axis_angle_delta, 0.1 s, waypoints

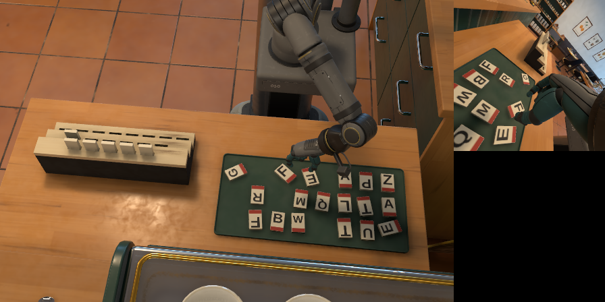R 483 33 116, 4 -1 -100, -18 -98 1, 24, tips 12 14 105, 13 65 106, 6 37 62. Base. Camera 1171 -79 1334, -51 -6 -86, -10 99 -1

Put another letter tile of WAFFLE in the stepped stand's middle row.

position: 2.5 10.0 -3.4; rotation: 0.10 0.76 0.64 12.8; gripper: 2.5; thumb: 0.0 0.0 0.0; index: 0.0 -0.1 0.0; middle: 0.0 0.0 0.0
base: 0.1 0.0 0.0
